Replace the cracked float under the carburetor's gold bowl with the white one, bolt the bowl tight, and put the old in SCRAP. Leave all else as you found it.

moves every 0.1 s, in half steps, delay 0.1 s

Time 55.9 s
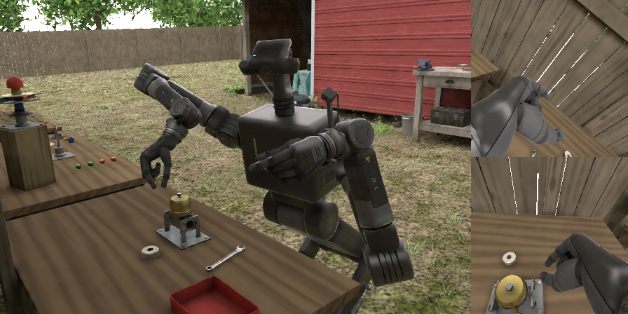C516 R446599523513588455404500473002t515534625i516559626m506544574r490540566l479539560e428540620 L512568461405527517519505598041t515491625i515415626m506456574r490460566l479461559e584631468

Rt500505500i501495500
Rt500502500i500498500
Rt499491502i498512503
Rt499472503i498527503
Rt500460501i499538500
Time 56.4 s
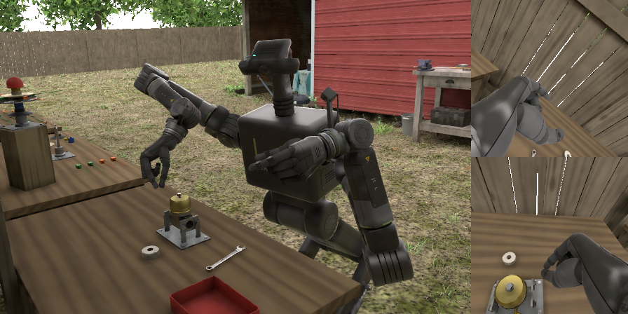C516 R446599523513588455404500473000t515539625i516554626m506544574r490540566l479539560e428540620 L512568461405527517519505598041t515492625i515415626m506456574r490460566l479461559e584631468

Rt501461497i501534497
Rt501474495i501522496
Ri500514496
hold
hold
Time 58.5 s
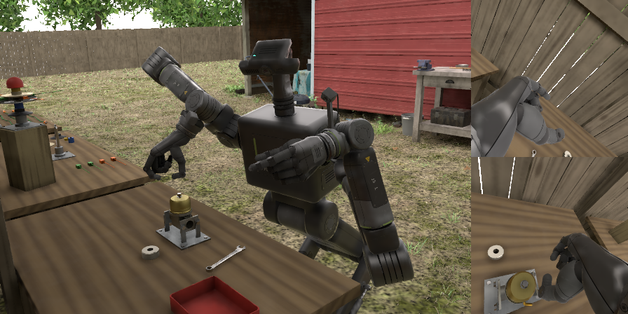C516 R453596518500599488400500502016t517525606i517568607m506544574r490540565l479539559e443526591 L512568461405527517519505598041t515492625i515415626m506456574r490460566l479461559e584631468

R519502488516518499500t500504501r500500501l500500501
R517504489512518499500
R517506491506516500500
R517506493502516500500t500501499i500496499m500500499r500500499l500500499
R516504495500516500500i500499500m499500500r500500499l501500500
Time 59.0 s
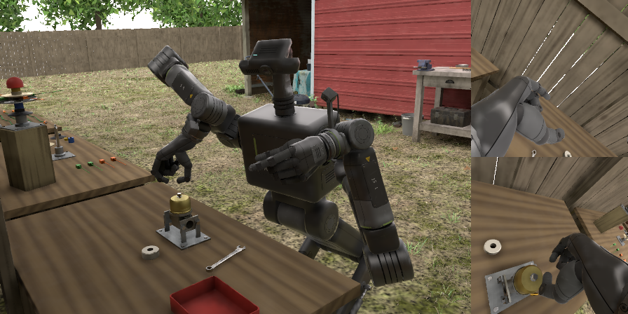C516 R457597515500600499401500515010t517529607i518564608m506544574r490540566l478539560e451525579 L512568461405527517519505598041t515492625i515415626m506456574r490460566l479461559e584631468

R514504495500518500500i500498499
R512506495500518500500t501501500i500501500m500500501r500500501
R510508495500516500500
R506514498500512500500t500501500
R504522500500508500500
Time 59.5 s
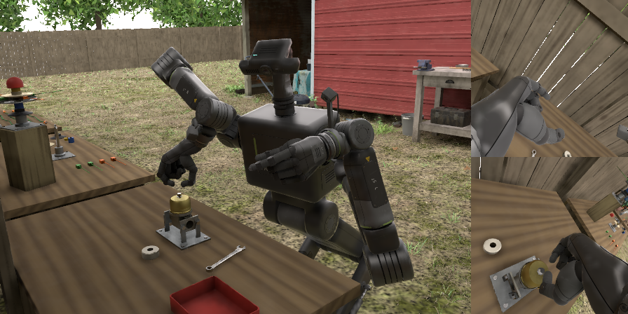C516 R461599513500600500404500529008t518530606i518563607m506543574r490540566l479539560e454526573 L512568461405527517519505598041t515492625i515415626m506456574r490460566l479461559e584631468

R502528502
R500528504500502500500
R500518504
hold
hold
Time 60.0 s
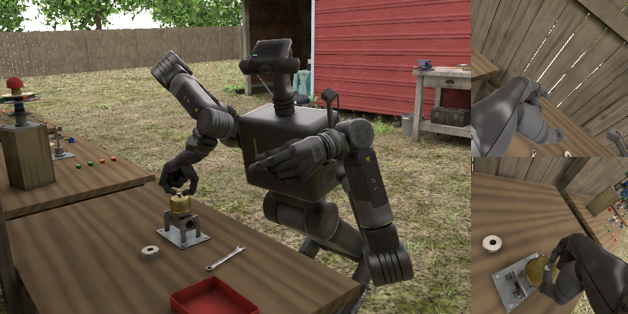C516 R462605513500600500406500534008t517531606i518563607m506544575r490540566l479539560e454529570 L512568461405527517519505598041t515492625i515415626m506456574r490460566l479461559e584631468

R500498502
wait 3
R500498502
hold
hold
Rt500505500i500496500
hold
R498498502i500495500
Ri500495500
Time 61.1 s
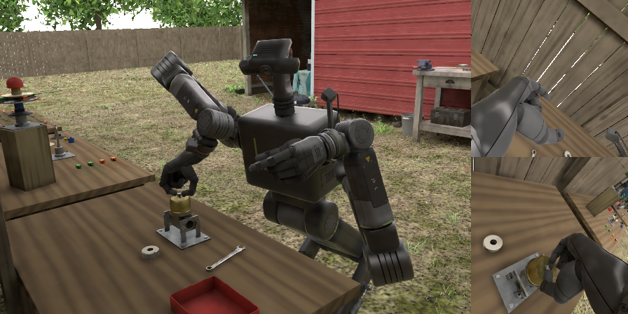C516 R462605512500600500406500534003t517534606i518561608m506544575r490540566l479539560e454529570 L512568461405527517519505598041t515492625i515415626m506456574r490460566l479461559e584631468

Rt500501500i500495500
Ri500501500
Rt501503498i501495497m500500498r500500499l500500499
Rt501508495i502490494m500500497r500500497l500500497
Rt502512492i503486491m500500497
Rm500500497r500500497l501500497
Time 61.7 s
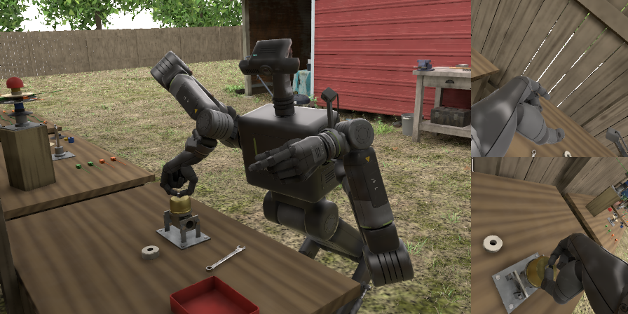C516 R461605512500600500406500534000t518536606i518557608m506544573r490540565l479539558e454529570 L512568461405527517519505598041t515492625i515415626m506456574r490460566l479461559e584631468

R500498502500480500500t502514492i503485491m500500497r500500497
R500498502500440500500m500500497r500500497l500500498e479490538
R498498502498406498500m500500497r500500497l500500498
R498498502498388498500m500500497r500500497l500500498
R498498500500388500500e432514581
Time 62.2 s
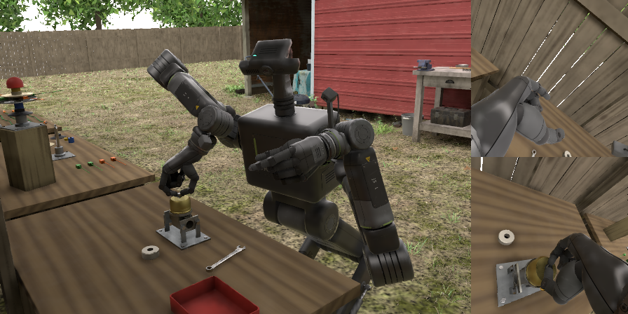C516 R461605512500600500400500493000t518536606i519557608m506544568r490540560l479539554e450528576 L512568461405527518519505598041t515492625i515415626m506456574r490460566l479461559e584631468

R498500500500388500500t501514492m500500497r500501498l500501498
R498500500500388500500e429538588
R498500500500388500500
R498500500500388500500m500501498r499501499l500501499
R498500500500392500500e441566567
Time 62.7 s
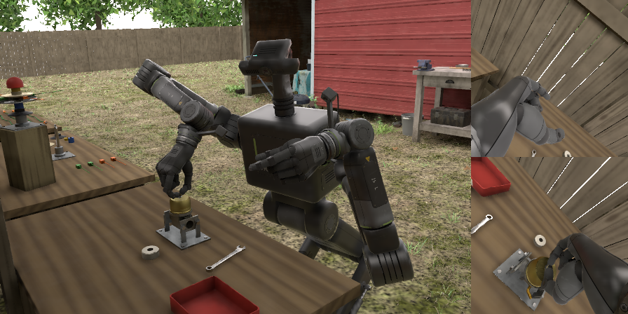C516 R461605512500600501445501416000t518536606i519557608m506544564r490541558l479540552e434535595 L512568461405527518519505598041t515492625i515415626m506456574r490460566l479461559e584632468

R498500500498398500500
R498500500498402500500r500501499l500501499
R498500498500404500500e453600510
R498500498500402500500e455626483 Le498500498
R498500498502396498500
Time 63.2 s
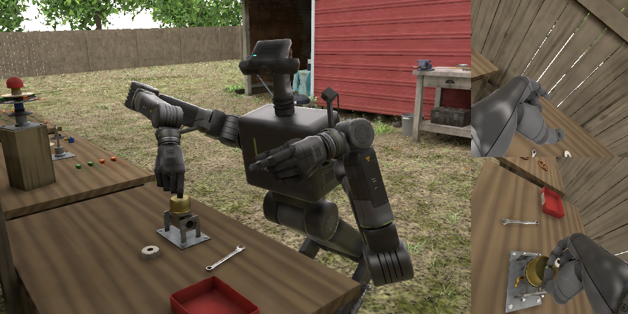C516 R461605512499600500516500401000t518536606i519556608m506545563r490542556l478542551e422552606 L512567461405527517519505598041t515492625i515415626m506456574r490460566l479461559e584631468

R498500498502392498500
R500500498502388498500
R500500498502386498500
R500500498502388498500
R500500500500420498500
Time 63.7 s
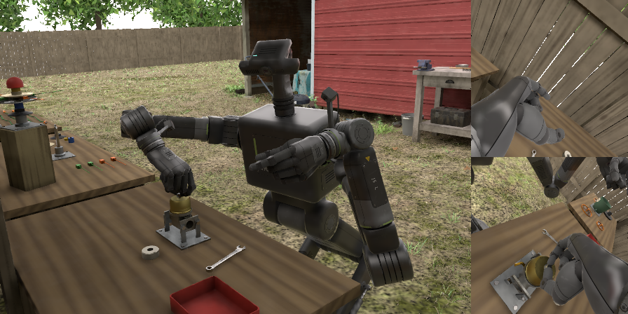C516 R461605511500600500590500457000t519536606i519556608m506545563r490542556l478542551e418572593 L512567461405527517519505598041t515492625i515415626m506456574r490460566l479461559e584631467

R500500500500460500500
R498500500502488500500
hold
hold
Rt500509496i501491495r500501500
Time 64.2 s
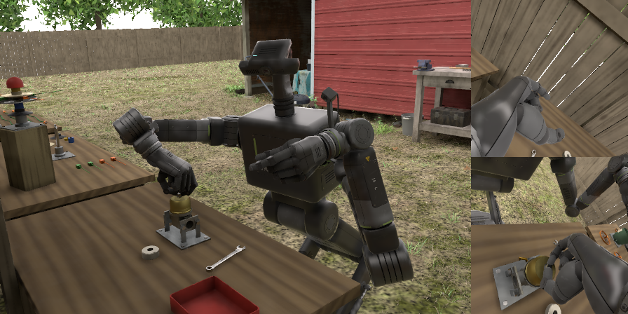C516 R461605511500600499599500483000t519536606i519557608m506545563r490542556l478542551e420575584 L512567461405527517519505598041t515492625i515415626m506456574r490460566l479461559e583631467

Rt500502499i500498499r500501500
Rt500499500i500501500r500499500
Rt500498500i501501500r500499500
Rt500496501i500502500
R502498504t500496500i500502500
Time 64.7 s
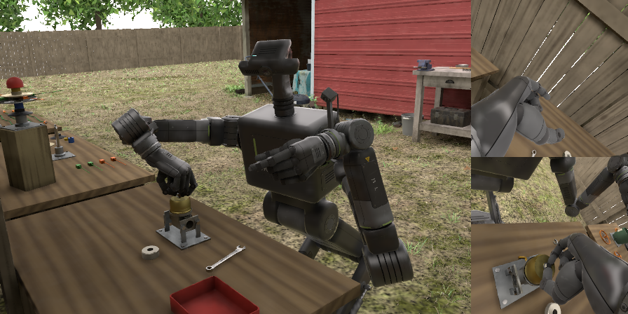C516 R461605511500600500599500483001t520535606i519558608m506545563r490542556l478542551e420575584 L512568461405527517519505598041t515492625i515415626m506456574r490460566l479461559e584632467

Ri500503500
Rt500499500i500503500
Rt499500500i499503500m500499503r500499502l500499502
Ri499501500m500499506r500499503l500499503
R500494502t498498500i499501499m500500507r500499507l501498506e500494504
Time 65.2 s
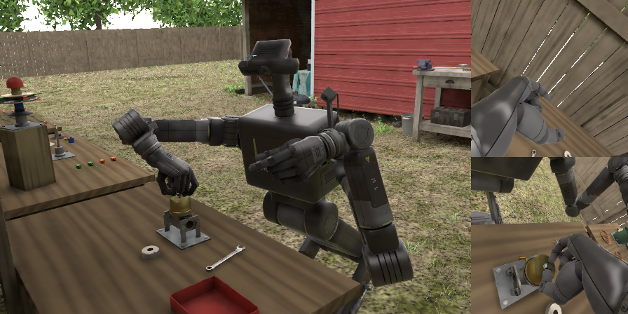C516 R461605511500600500599500483006t519532606i518563608m506544564r490541557l478541552e420575584 L512568461405527517519505598041t515492625i515415626m506456574r490460566l479461559e584631467

R500486502m500500506l500499504e502486500
R500478504500508500500i500501500m500500505l500500502
R500478504500524500500m500500504r500500502l500500502
R500480506500550500500r500500502
R500482506500580500500r500500502
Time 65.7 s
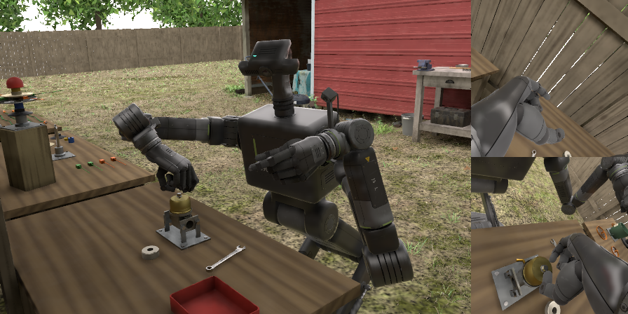C516 R461602511500600501596500474008t518530606i518564608m506544573r490540564l478540557e420572585 L512568461405527517519505598041t515492625i515415626m506456574r490460566l479461559e583631467

R499484508500604500500l501500501e487460585
R499484508500614500500
R500484506502616496500l500500501
R500486504503612488500l500499501
R498488502504612480500e513444541
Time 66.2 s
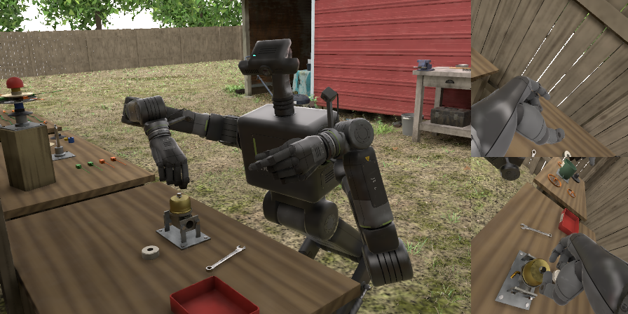C516 R461599512502600501544501410009t518530606i518564608m506544574r490540566l479540559e418563602 L512567462405527517519505598041t515492625i515415626m506456574r490460566l479461559e584631468

R496490504502612474500
R496492506498612468500
R497494508491610467500
R499498508485606467500
R501500508482606471500e509480487
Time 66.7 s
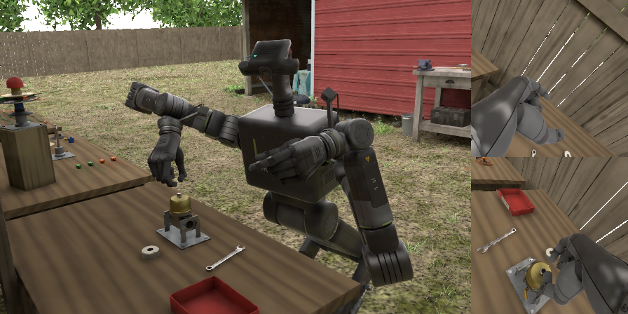C516 R461597512522597489457499410009t518530606i518564608m506544574r490540566l479539559e421552609 L512568461405527518519505598041t515492625i515415626m506456574r490460566l479461559e583631467

R503500508480608477500e503498456
R503498508479602484500e507496437
R504498506481582487500
R504498504485556493500
R502498504494530496500
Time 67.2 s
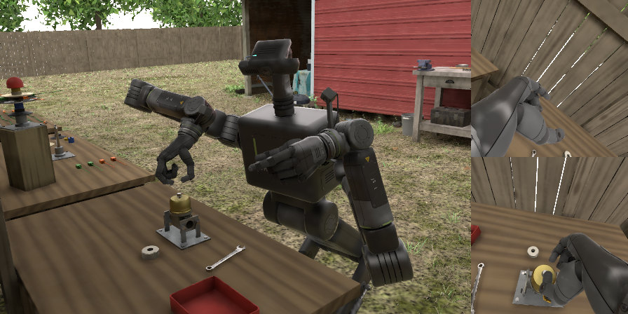C516 R461597513516589457406500465009t518530606i518564608m506544574r490540566l479539559e423550601 L512568461405527517519505598041t515492625i515415626m506456574r490460566l479461559e584632468

hold
hold
hold
hold
Rt500498503i499503504
Rt500489512i497514513
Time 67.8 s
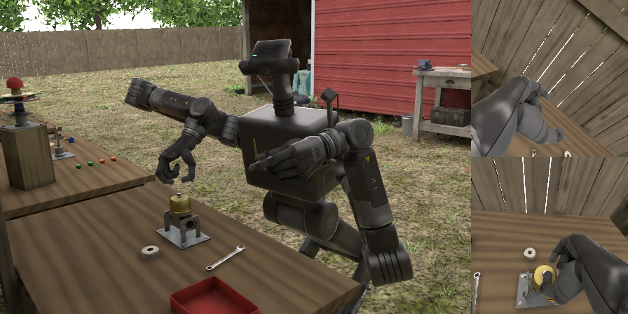C516 R461597513513588455404500473009t518530606i518564608m506544574r490540566l479539559e425548597 L512568461405527517519505598041t515492625i515415626m506456574r490460566l479461559e584631468

Rt501477518i497529517
R500498502t501468514i499532511
Rt498471505i500524502
Rt497482499i501512498
Rt497492498
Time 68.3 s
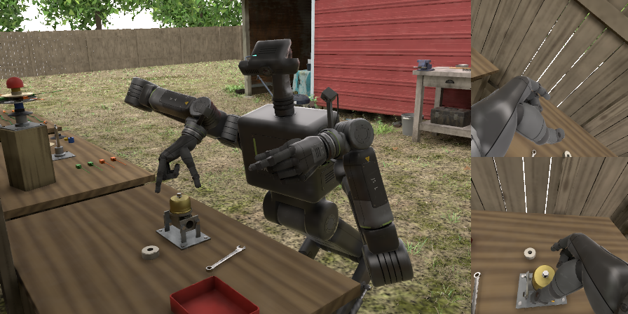C516 R461597513513588455404500473065t517493625i515602625m506544574r490540566l479539559e425548597 L512568461405527517519505598041t515492625i515415626m506456574r490460566l479461559e584631468

Rt499497499
Rt500502501i500498501
R502506502t500509501i500494501
R502516504t500512501i500488501
R502524504t500512500i500487500
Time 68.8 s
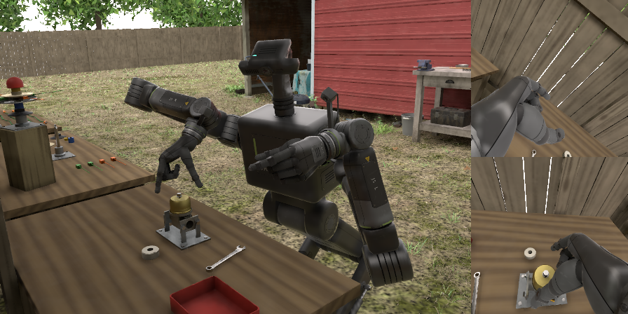C516 R461597512513588455404500473066t515491624i516601625m506544574r490540566l479539559e425548597 L512568461405527517519505598041t515492625i515415626m506456574r490460566l479461559e584631468

R500524504i500490500
R502524504
R502524504t499503498
R502526504t499500500i500495500
R500524502t500502500i500499500
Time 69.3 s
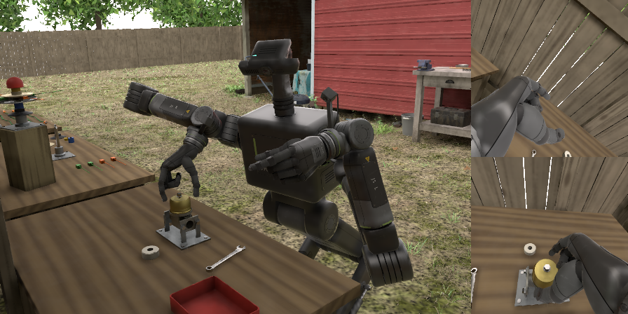C516 R461604513513588455404500473046t515505624i516587626m506544574r490540566l479539559e424551595 L512568461405527517519505598041t515492625i515415626m506456574r490460566l479461559e584631468

R500516502t500502500i499501500
hold
hold
Rt500502500i500499500
Rt500505500i500496500
hold
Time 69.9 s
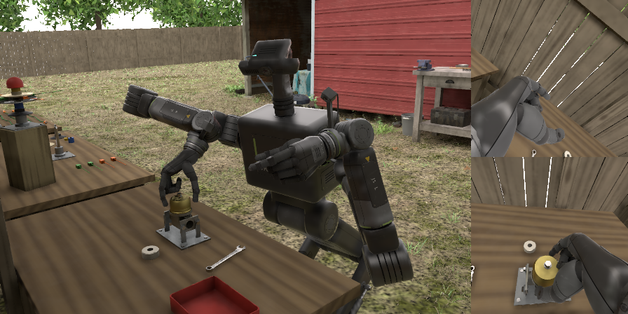C516 R461607513513588455404500473042t515508624i515586626m506544574r490540566l479539559e423553594 L512568461405527517519505598041t515492625i515415626m506456574r490460566l479461559e584631468

Rt500505500i500496500
Rt500504500i500495500
Rt500504500
Rt500499500i500499500
Rt501505500i501494500m500500499r500500499l500500499
Rt501511499i501488499m500500497r500500497l501500497
Rt501514498i501486498
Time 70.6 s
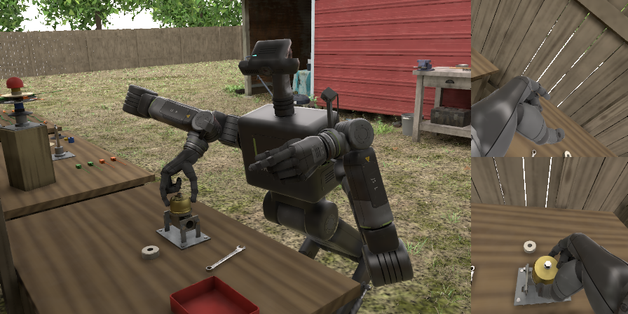C516 R461607513513588455404500473034t515513624i515581626m506544574r490540566l479539559e423553594 L512568461405527517519505598041t515492625i515415626m506456574r490460566l479461559e584631468

Rm500500497r500500497l501501497
Rt501515498i502485498m500500497r500500497
Rm500500497r500500497l500500498
Rm500500497r500500497l500500498
Rm500500497l500500498
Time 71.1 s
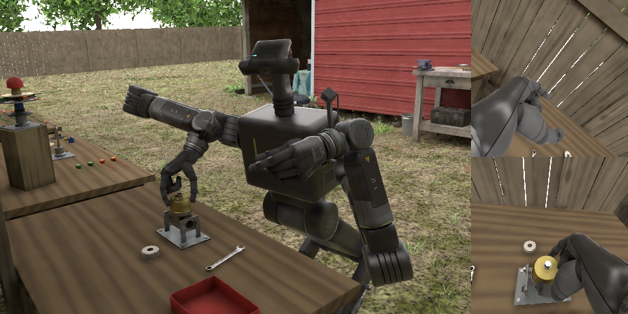C516 R461607513513588455404500473032t515514624i515579625m506544569r490540561l479540555e423553594 L512568461405527517519505598041t515492625i515415626m506456574r490460566l479461559e584631468

Ri501485498m500500497r500501497l500501498
R502494502 L491504513498500496500
R502484502m500500497l500501499e504484506 L469516535495504486500
R500466502m500501498r499501499l500501499 L442530561492508475500
R498446504 L424540578491510467500
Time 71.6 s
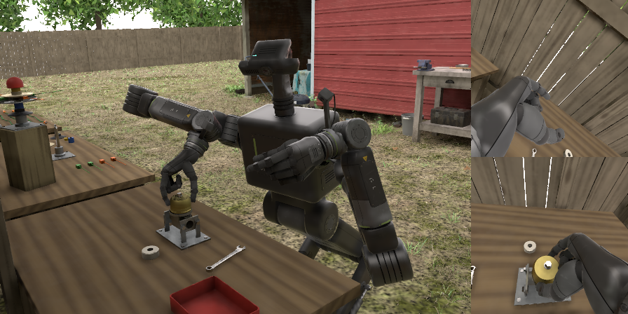C516 R462606513513588455404500473032t515514624i515579625m507544564r491541557l479541552e423552594 L510569463406530518520505598041t515492625i515415626m506456574r490460566l479461559e583631467

R487440511 L414546587489512463500e459430459
R460454529r500501499 L413550589489512461500e457410457
R431478547 L411552589489512459500e447396458
R410506561 L411550591489512459500e425388466
R405532566 L409550591489512461500e410384479
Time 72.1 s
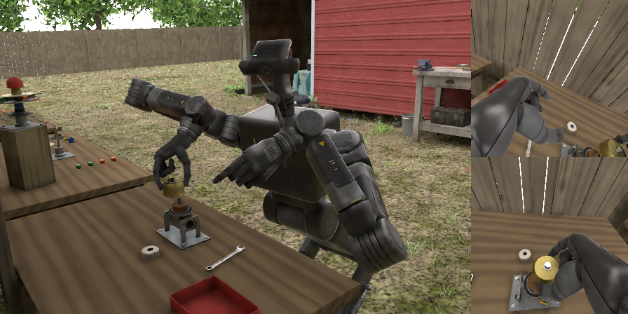C516 R455596517513588455404500473033t515514624i515579625m506545563r490542556l478541551e422550605 L491581482421557522531506595041t515492625i515415626m506456574r490460566l479461559e573614458

R408558561 L411550589489512461500e401382492
R422576552 L412552587489512461500e396380508
R447590536 L418548583491510463500e395392522
R470592522 L429542572491510467500e404414533
R489582511 L444534558494508474500e422436534
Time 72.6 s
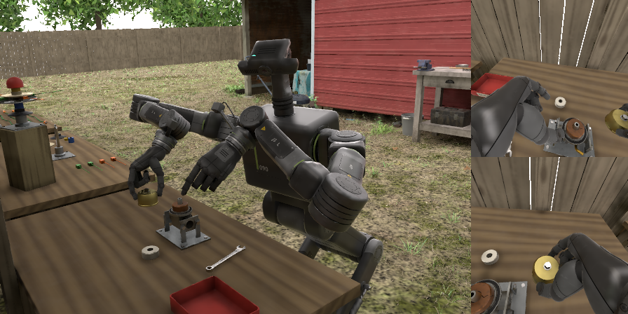C516 R436608529513588455404501473033t515514624i515579625m506545563r490542556l478541551e418566629 L472594501443579522540503592041t515492625i515415626m506456574r490460566l479461559e550587457

R498564504 L463524541495506482500e446454528
R504546500 L482510521e473474514
R504530500 L496502506500502496500
L502496500
hold
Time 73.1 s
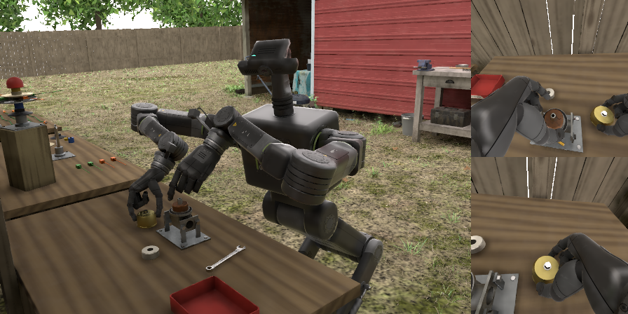C516 R434626531513588455404500473033t515514624i515579625m506545563r490542556l478541551e417573630 L462601512458588520544500590041t515492625i515415626m506456574r490460566l479461559e538577462

hold
hold
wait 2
R504498498 L504498500
R504496498 L506496500
R504496498
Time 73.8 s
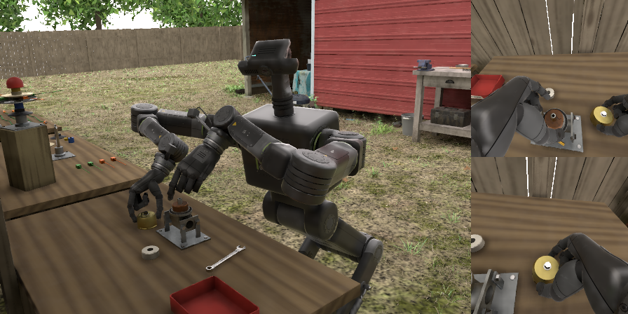C516 R434626531513588455404500473033t515514624i515579625m506545563r490542556l478541551e417573630 L462600512458589521545500590041t515492625i515415626m506456574r490460566l479461559e538577462

hold
hold
hold
Rt501509499i500491499 L502520500500500502500
Rt500502500i500498500 L502540498
Rt500499500i500501500 L504552498
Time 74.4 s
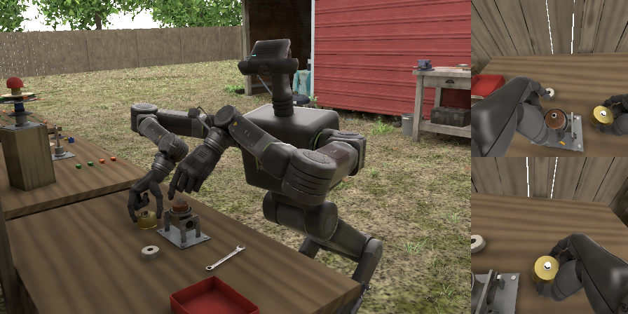C516 R434626531513588455404500473033t515514624i515580625m506545563r490542556l478541551e417573629 L462601512458588521545500590041t515492625i515415626m506456574r490460566l479461559e538577462

Rt500499500i501501500 L504544498
Rt500498500i500502500 L502528500
Rt500498500i500502500
Rt500493500i500507500m500499503r500499502l500499502
Rt500492500i500507500m500499507r500499504l501497503 Lt500499500i500502500
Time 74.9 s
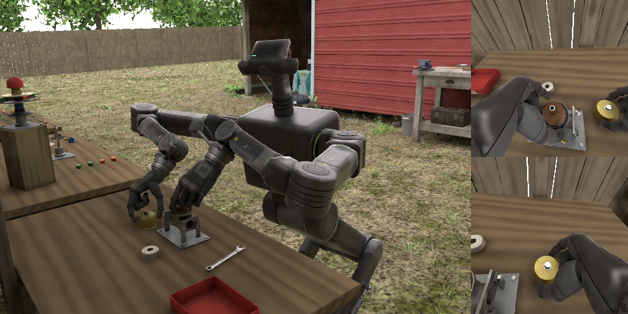C516 R434626531513588455404500473037t515512624i515582626m506545563r490542556l478541551e417573629 L462610511458588521545500590041t515492625i515415626m506456574r490460566l479461559e539583461

Rt500494500m500498507l501498505 Lt500497500i500504500
Rm500500506r500499506 Li500504500
Rm500500504l500500503 Lt500497500i500505500
Rm500500503r500499505 Lt500497500i500505500
Rr500500502l500500502 Lt500497500i500505500
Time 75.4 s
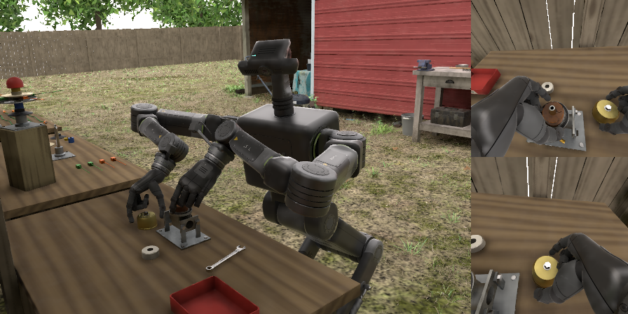C516 R434626531513588455404500473047t515504624i515589626m506543572r490540563l479539557e417573629 L462610511458588521545500590036t515489625i515419626m506456574r490460566l479461559e539583461

Rm500500501r500500502 Lt500497500i500505500
Rl500500502 Lt500496500i500505500
Lt500496500i500506500
Lt500495500i500506500
Lt500495500i500506500
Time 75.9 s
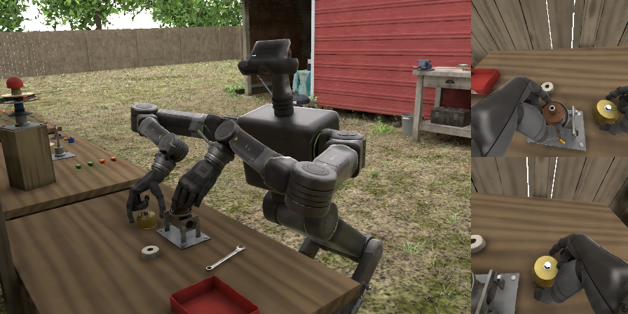C516 R434626531513588455404500473047t515504624i515589626m506543574r490540566l478539559e417573629 L462610511458588521544500590028t515484625i515427626m506456574r490460566l479461559e539583461

Lt500498499i500503499
Lt500494499i501507498m500500499r500500499
Lt500490498i501511497m500500497r500500497l500500497
Lt500488498i501512497
Lm500500497r500500497
Lt501488498m500500497r500500497l501499498
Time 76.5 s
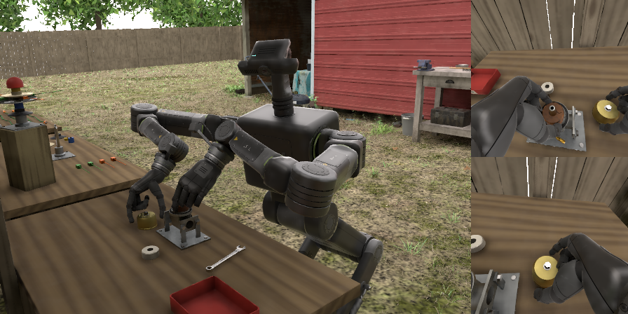C516 R434626531513588455404500473047t515504624i515589626m506543574r490540566l478539560e417573629 L462610511458588521544500590024t515482624i515430625m507456572r490460564l479461557e539583461

Lm500500497r500500497l501499498
Lm500500497r500500497l500499498
hold
L504488500i502512497m500500497r500499497l500500498
L504472500
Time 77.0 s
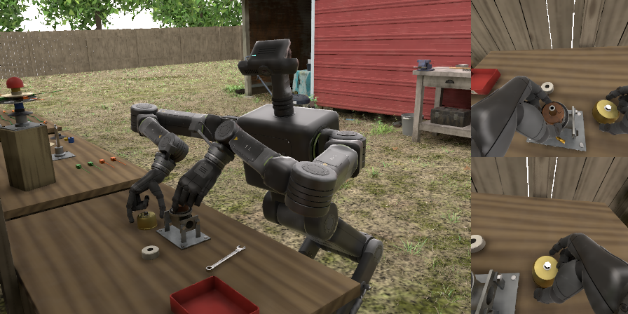C516 R434626531513588455404500473047t515504624i515589626m506543574r490540566l478539560e417573629 L462610511458588521545500590023t516482624i515430625m507456567r491460559l479460554e539583461

L506452498t500488498m500500497l500499498
L508438493m500499498r499499499e506462500
R504480500 L524444472e533468487
R504448500 L548466440500498500500e572488470
R507418481500494500500 L567492413m500500499r500499499l500499499e609514457
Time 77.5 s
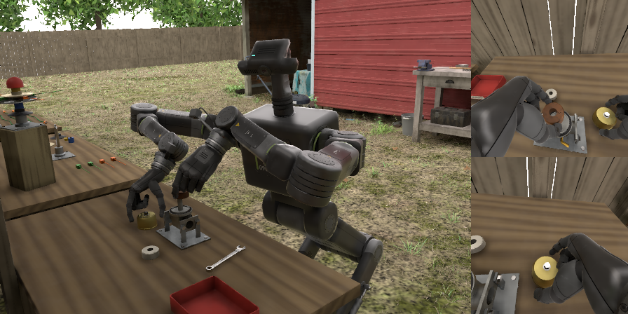C516 R434624531513588455404500473047t515504624i515589626m506543574r490540566l478539560e417573629 L464599508458588521544500590024t515482624i515431625m507455563r490459557l478459552e541577461

R512408453498484500500 L575504400502498502500e629526460
R520416422498474500500 L576510396e640528469
R523428404498468500500 L576512398500498500500
R524450394498464498500t500501500 L576516398
R525476388496460498500t500506500i500496500m500500499r500500499l501500499 L577518400498498500500
